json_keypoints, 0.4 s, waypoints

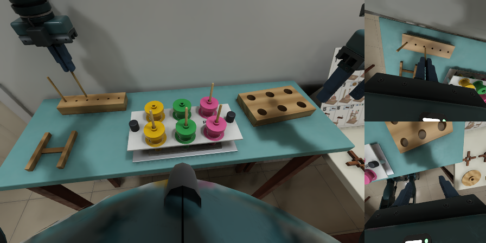R 368 -333 197, 0 0 -100, 12 -99 0, 68. L 523 328 166, 0 0 -100, 10 -99 0, 4. Base. Head 0 50. Camera 106 0 418, 64 0 -77, 0 -100 0
{"right": {"points": [368.0, -333.3, 317.1, 362.2, -289.5, 197.2, 372.8, -376.7, 197.1]}, "left": {"points": [523.1, 328.0, 286.5, 524.3, 315.8, 166.5, 521.9, 340.1, 166.5]}, "base": [0.0, 0.0, 0.000], "head": [0.002, 0.873]}

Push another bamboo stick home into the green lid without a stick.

{"right": {"points": [367.8, -333.8, 317.0, 362.0, -289.9, 197.1, 372.7, -377.2, 196.9]}, "left": {"points": [484.9, 198.3, 358.5, 485.6, 188.2, 238.5, 483.6, 208.4, 238.5]}}
